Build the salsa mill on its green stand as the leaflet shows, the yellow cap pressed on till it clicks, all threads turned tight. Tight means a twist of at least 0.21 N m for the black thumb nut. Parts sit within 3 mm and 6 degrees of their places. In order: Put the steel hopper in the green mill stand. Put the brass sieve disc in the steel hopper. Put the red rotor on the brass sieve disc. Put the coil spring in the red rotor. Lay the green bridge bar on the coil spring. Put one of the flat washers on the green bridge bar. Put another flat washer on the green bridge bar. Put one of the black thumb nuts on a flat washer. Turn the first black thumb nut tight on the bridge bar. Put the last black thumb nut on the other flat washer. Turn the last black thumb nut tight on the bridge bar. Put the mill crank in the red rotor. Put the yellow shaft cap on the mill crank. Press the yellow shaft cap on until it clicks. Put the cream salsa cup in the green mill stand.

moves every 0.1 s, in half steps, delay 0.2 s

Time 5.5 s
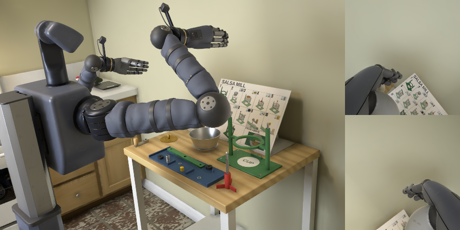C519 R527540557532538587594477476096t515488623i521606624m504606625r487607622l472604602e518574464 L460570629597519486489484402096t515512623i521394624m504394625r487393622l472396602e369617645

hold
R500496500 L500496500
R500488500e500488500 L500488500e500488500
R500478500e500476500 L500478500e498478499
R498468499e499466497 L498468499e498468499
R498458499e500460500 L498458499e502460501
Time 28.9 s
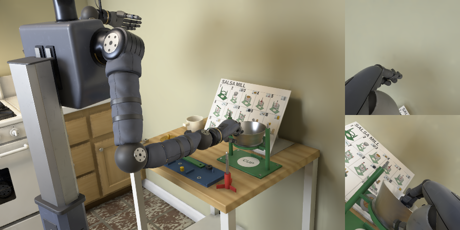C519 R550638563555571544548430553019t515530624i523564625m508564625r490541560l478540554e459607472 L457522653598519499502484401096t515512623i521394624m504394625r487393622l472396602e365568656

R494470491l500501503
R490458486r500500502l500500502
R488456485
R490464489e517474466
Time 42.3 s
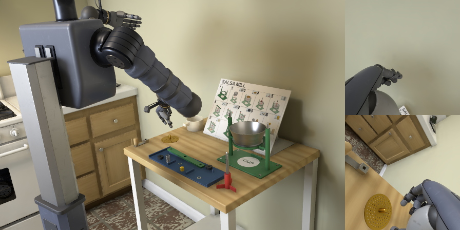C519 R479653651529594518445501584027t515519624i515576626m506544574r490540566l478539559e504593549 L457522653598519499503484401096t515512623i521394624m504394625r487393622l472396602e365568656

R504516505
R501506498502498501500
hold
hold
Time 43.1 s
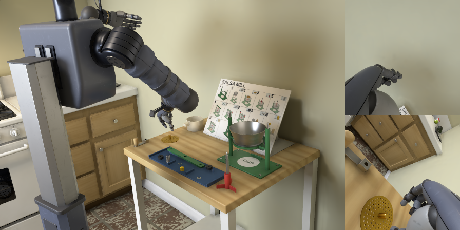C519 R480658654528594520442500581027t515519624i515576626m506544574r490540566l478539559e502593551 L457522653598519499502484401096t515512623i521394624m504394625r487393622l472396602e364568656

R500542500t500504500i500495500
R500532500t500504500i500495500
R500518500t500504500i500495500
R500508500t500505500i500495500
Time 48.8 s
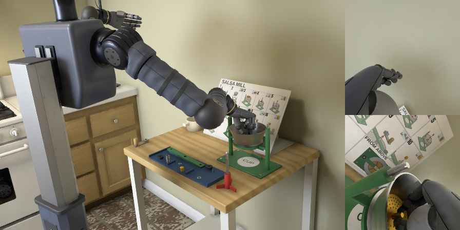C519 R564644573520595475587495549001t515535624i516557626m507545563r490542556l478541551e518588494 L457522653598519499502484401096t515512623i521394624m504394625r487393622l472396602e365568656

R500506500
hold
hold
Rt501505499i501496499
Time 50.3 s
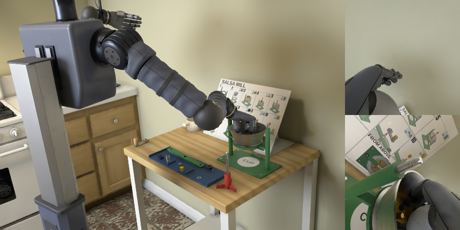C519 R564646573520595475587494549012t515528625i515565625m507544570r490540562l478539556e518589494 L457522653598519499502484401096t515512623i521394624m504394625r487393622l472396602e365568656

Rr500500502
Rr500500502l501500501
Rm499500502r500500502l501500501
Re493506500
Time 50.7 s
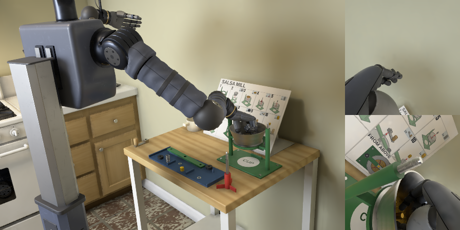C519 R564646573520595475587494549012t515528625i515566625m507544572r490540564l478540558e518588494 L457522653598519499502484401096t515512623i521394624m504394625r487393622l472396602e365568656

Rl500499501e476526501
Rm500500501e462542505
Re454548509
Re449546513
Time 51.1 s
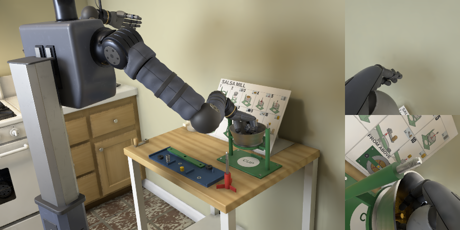C519 R564646573520595475587495549012t515528625i515566625m506544574r490540566l479539560e513593495 L457522653598519499502484401096t515512623i521394624m504394625r487393622l472396602e365568656

Re446546519
Re446544523
Re445542527
Re460528523
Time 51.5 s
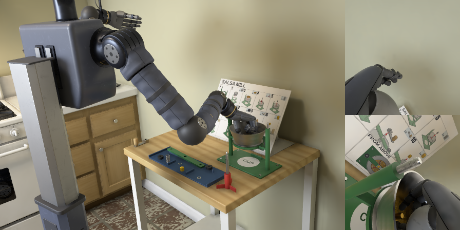C519 R564646573520595475587495549012t515528625i515566625m506544574r490540566l478539560e502603499 L457522653598519499502484401096t515512623i521394624m504394625r487393622l472396602e365568656

hold
R500500500500500500500
hold
hold
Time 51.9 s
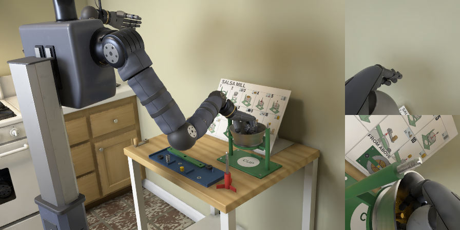C519 R564646573519595475587495549012t515528625i515566625m506544574r490540566l478539560e497607501 L457522653598519499502484401096t515512623i521394624m504394625r487393622l472396602e365568656

R495478504t500497500i500502500
R490456508t500491500i500509500
R488438504507502504500
R484432492515504509500
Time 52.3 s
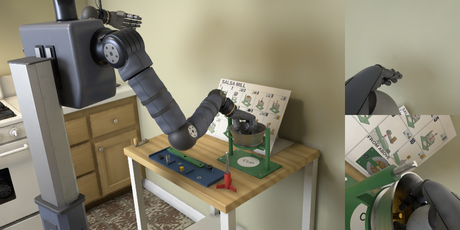C519 R563640574519595476587495549019t515523625i516570625m506544575r490540566l478539560e498607502 L457522653598519499502484401096t515512623i521394624m504394625r487393622l472396602e365568656

R475434468522504514500
R468444445527504517500
R461456426529504518500
R457468417529506518500
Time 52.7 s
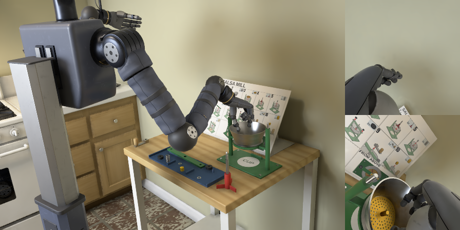C519 R557627567508599493589496545025t515520625i515575625m506544575r490540566l478539560e496606494 L457522653598519499502484401096t515512623i521394624m504394625r487393622l472396602e365568656

R455482413531506519500
R454492411531506519500
R455500409529506518500
R457508410530506516500
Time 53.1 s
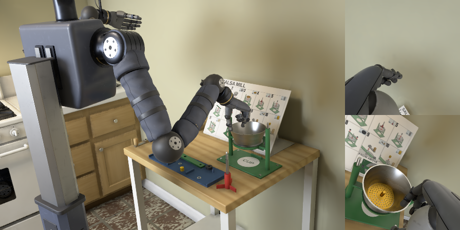C519 R547623551496599513591498541025t515519625i515575625m506544575r490540566l478539560e481605474 L457522653598519499502484401096t515512623i521394624m504394625r487393622l472396602e364568656

R461520415531506514500
R465528424528506512500
R474536444521506511500
R484540464517506510500
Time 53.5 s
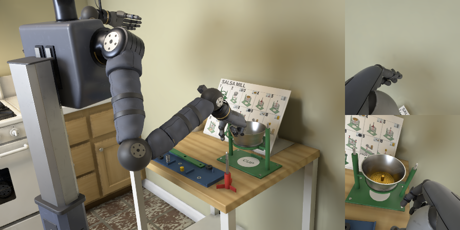C519 R538627533487593535593499537025t515519625i515575625m506544575r490540566l478539560e458600462 L457522653598519499502484401096t515512623i521394624m504394625r487393622l472396602e364568656

R494534482510502506500
R499526494503500502500
R500514500
hold
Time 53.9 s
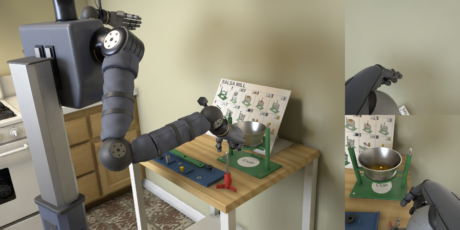C519 R536634528484589544594500534025t515519625i515575625m506544575r490540566l478539560e451599460 L457522653598519499502484401096t515512623i521394624m504394625r487393622l472396602e365568656

hold
hold
hold
hold
hold
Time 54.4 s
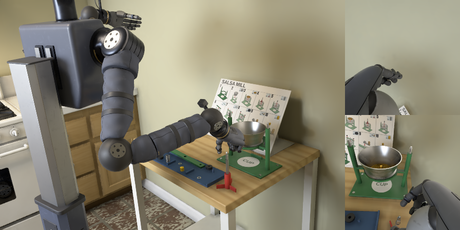C519 R536634528484589543594500534025t515519625i515575625m506544575r490540566l478539560e451599460 L457522653598519499502484401096t515512623i521394624m504394625r487393622l472396602e365568656

hold
R500518500t500506500i500496500
R500538500502500501500
R500546500t500506500i500496500
R500542500t500505500i499496500
R500530500t500505500i499496500
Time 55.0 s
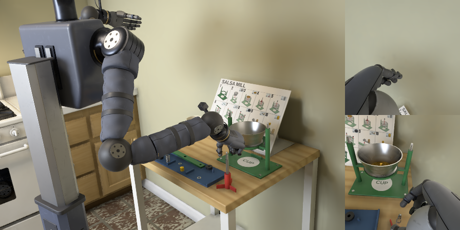C519 R536639528483588544594501534019t515524625i516572625m506544575r490540566l478539560e450600462 L457522653598519499502484401096t515512623i521394624m504394625r487393622l472396602e365568656

R500518500t500505500i500496500
R500508500t500505500i500495500
Rt500505500i500495500
R500500500t500505500i500495500
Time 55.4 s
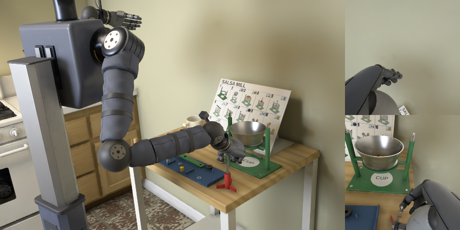C519 R536645528483588544594501534011t515530625i515567625m506544574r490540566l478539560e450601463 L457522653598519499502484401096t515512623i521394624m504394625r487393622l472396602e365568656

Rt500505500i501495500
Rt500505500i501495500
Rt500505500i501495500
Rt500506500i500495500
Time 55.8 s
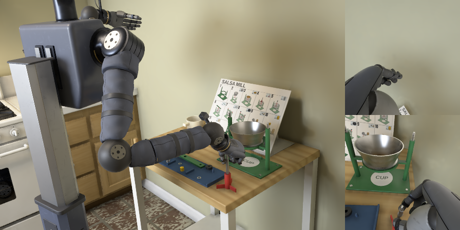C519 R536646528483588544594500534003t515535625i516562626m506544574r490540566l478539560e450601463 L457522653598519499502484401096t515512623i521394624m504394625r487393622l472396602e365568656

R500496500t500503499i500497499
R500476500t500507497i500493497m500500497r500501498l501501498
R502452501t501508497i501492497r500500497e502498497
R504424505t501510497i502491498m500500497l501500497
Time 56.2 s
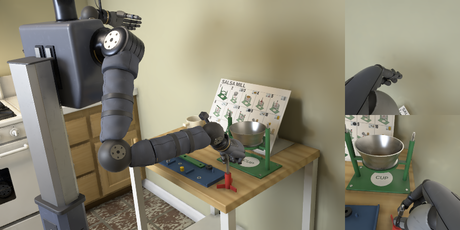C519 R536645528483588544594501534000t515537625i516560626m506544575r490540566l478539560e450601462 L457522653598519499502484401096t515512623i521394624m504394625r487393622l472396602e365568656

R505404510500498500500t501511497i501491498m500500497r500500497l500500497
R510396518500496500500t501511497i501489497m500500497r500500497
R516398527500494500500t501512496i501488496m500500497r500500497l500500498
R525402539i502488496m500500497r500500497l501501498
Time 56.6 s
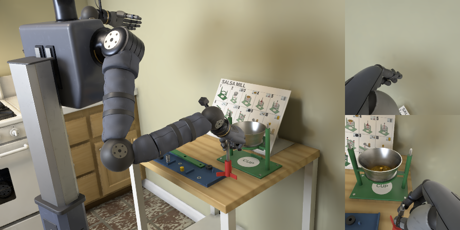C519 R537627530483588544594500535000t515538625i516559626m506544570r490540562l479539556e456599460 L457522653598519499502484401096t515512623i521394624m504394625r487393622l472396602e365568656

R533410549500496500500t502512496m500500497l501501498
R540420560500496500500
R544432569502496501500m500500497r500501498l500500498
R549448577502496501500
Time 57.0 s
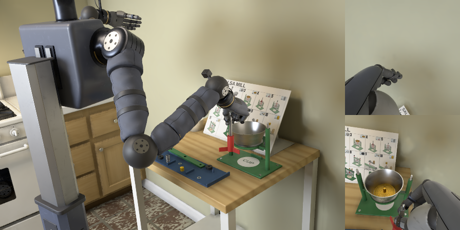C519 R543606539482588543592500538000t515539625i516559626m506544567r491540559l479540554e477597461 L457522653598519499502484401096t515512623i521394624m504394625r487393622l472396602e365568656

R554462585500496500500
R556480588500496500500m500501498r499501499l500501499
R554496585501496498500
R546514573
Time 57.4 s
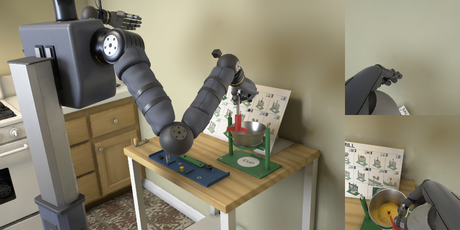C519 R555596559480588542591501542000t515539625i516558626m506545564r490541557l479540552e501591470 L457522653598519499503484401096t515512623i521394624m504394625r487393622l472396602e365568656

R536528560501498498500m500500499r500502499l500501499
R524546538
R510556518
R501558506
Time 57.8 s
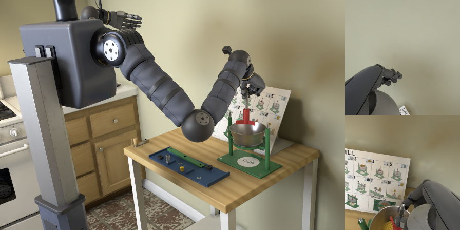C519 R564602572480588542590500543000t515539625i516558626m506545563r490543556l478542551e509591480 L457522653598519499502484401096t515512623i521394624m504394625r487393622l472396602e365568656

R499554502
R498540499
R497522501
R499510502
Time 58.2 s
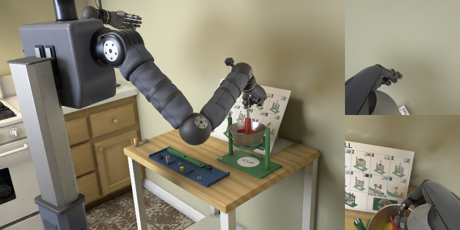C519 R564613573480588542590500543000t515539625i516558626m506545563r490543556l478542551e505594480 L457522653598519499502484401096t515512623i521394624m504394625r487393622l472396602e365568656

hold
hold
hold
hold
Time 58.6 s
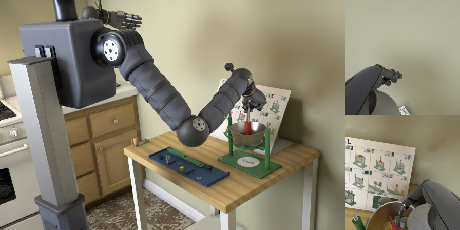C519 R564614573480588542590500543000t515539625i516558626m506545563r490543556l478542551e505595480 L457522653598519499502484401096t515512623i521394624m504394625r487393622l472396602e365568656

hold
R498498499
hold
hold
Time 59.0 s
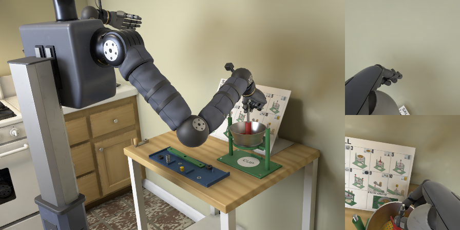C519 R564614573480588542590500543000t515539625i516558626m506545563r490543556l478542551e505595480 L457522653598519499502484401096t515512623i521394624m504394625r487393622l472396602e365568656

hold
R496508500499502497500
R494514499501506494500
R494514499501506494500
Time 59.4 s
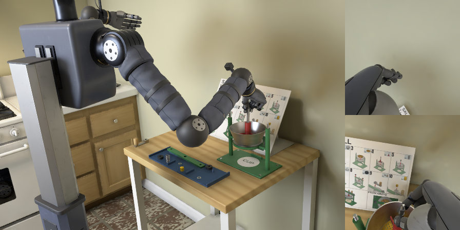C519 R564615573481589542591499542000t515539625i516558626m506545563r490543556l478542551e504595480 L457522653598519499502484401096t515512623i521394624m504394625r487393622l472396602e365568656

R497514501
R497520501
R500524500
R500524500
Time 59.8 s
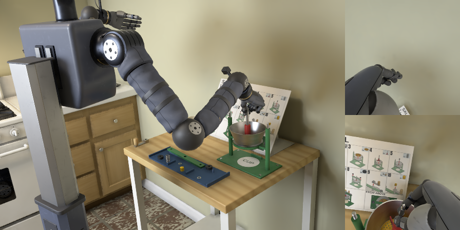C519 R563618573484589543592497540000t515539625i516558626m506545563r490543556l478542551e501598480 L457522653598519499502484401096t515512623i521394624m504394625r487393622l472396602e365568656

R500520500
hold
hold
hold
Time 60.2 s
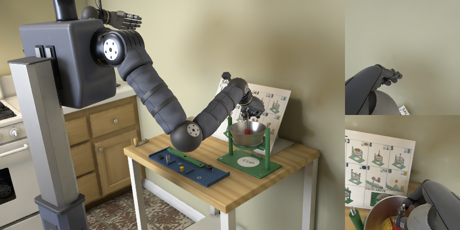C519 R563623573484589543592497540000t515539625i516558626m506545563r490543556l478542551e499599480 L457522653598519499502484401096t515512623i521394624m504394625r487393622l472396602e365568656

R500500500
Rt501508497i501491497
Rt500503499i500497499
Rt500499500i500501500
Rt500498500i500502500
Rt500497500i500503500
Rt500496500i499504500
Rt500492500i499507500m500498504r500498504l500498504
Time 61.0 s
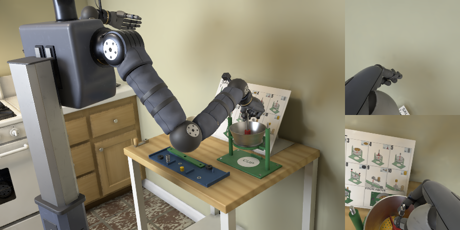C519 R563622573484589543592497540002t515536625i516560626m506545563r490543556l478542551e499599480 L457522653598519499502484401096t515512623i521394624m504394625r487393622l472396602e365568656

Ri499504500m500499504r500499503l500499503
Rm500499507r500498507l501498506
Rm500500504r500500504l500499503
Rm500500502r500500504l500500503
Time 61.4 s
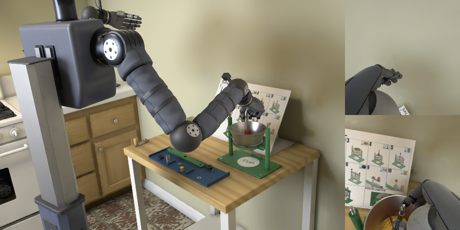C519 R563623573484589543592497540011t515529625i515566626m506544566r490542559l478541554e499599480 L457522653598519499502484401096t515512623i521394624m504394625r487393622l472396602e365568656

Rm500500502r500500502l500500502
Rm500500502r500500502
hold
Rm500500502r500500502l501500501
Rm500500502r500499501
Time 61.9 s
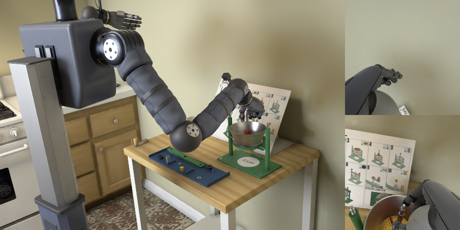C519 R563623573484589543592497540012t515528625i515566626m507543572r490541565l479540558e499599480 L457522653598519499502484401096t515512623i521394624m504394625r487393622l472396602e365568656

Rm500500502r500499501
R501498498t500497500i500502500m500500502l500499501
R504480490t500489500i500510500
R504460482500498500500t500488500i500511500
R501446479500496500500i500509499
R496440483500494500500
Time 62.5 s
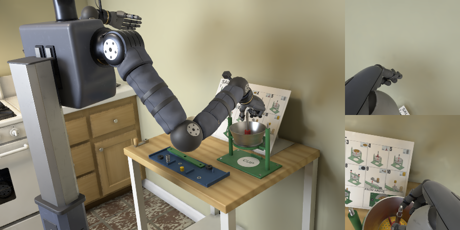C519 R564617570484589543591496541026t514518625i515575626m507543574r490540566l479539559e501597478 L457522653598519499502484401096t515512623i521394624m504394625r487393622l472396602e365568656

R481444493500492500500
R464456501499490502500
R441474508499488502500
R419492513499486502500
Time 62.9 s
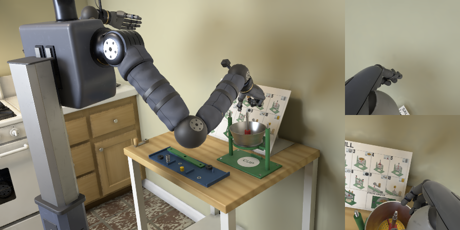C519 R560607569482589542589497546030t514516625i515578625m507543574r490540566l479539559e503593475 L457522653598519499502484401096t515512623i521394624m504394625r487393622l472396602e365568656

R406510519500484500500
R402524522500482500500
R404536523499482502500
R405542524499482502500
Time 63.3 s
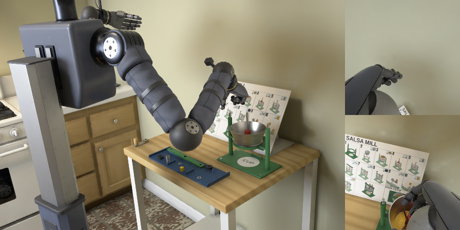C519 R540608572477589539583497556030t514516625i515578625m507543574r490540566l479539559e498595472 L457522653598519499502484401096t515512623i521394624m504394625r487393622l472396602e365568656

R406546522499482502500
R409550522499482502500
R411552523499482502500
R411554523500482500500
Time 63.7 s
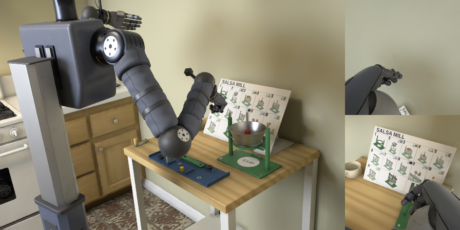C519 R517620578470589534574499568030t514516625i515578625m507543574r490540566l479539559e489600471 L457522653598519499502484401096t515512623i521394624m504394625r487393622l472396602e365568656

R413556524500482500500
R415560523499482502500
R418564522499484502500
R421564522500484500500
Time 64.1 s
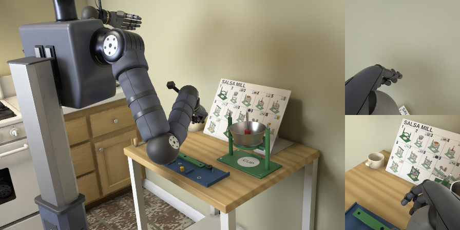C519 R500631582466589530565499576030t514516625i515578625m507543574r490540566l479539559e481604473 L457522653598519499502484401096t515512623i521394624m504394625r487393622l472396602e365568656

R427564519500484500500
R437564515499484502500
R452558513499488502500
R469550509500492500500
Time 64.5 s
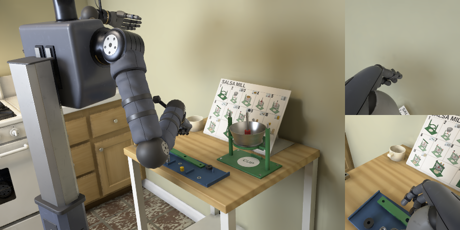C519 R484645586462589525555500583030t514516625i515578625m507543574r490540566l479539559e473607475 L457522653598519499502484401096t515512623i521394624m504394625r487393622l472396602e365568656

R483538504500494500500
R493526500
R500514500
hold
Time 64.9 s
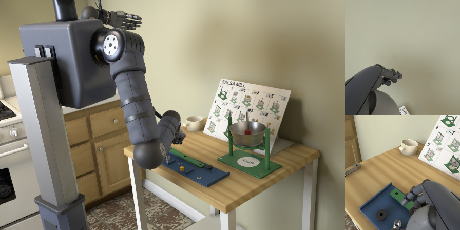C519 R479654588461589523551500586030t514516625i515578625m507543574r490540566l479539559e472608476 L457522653598519499502484401096t515512623i521394624m504394625r487393622l472396602e365568656

hold
hold
R500518500t500507499i500496500
R500536500
R500544500i500496500
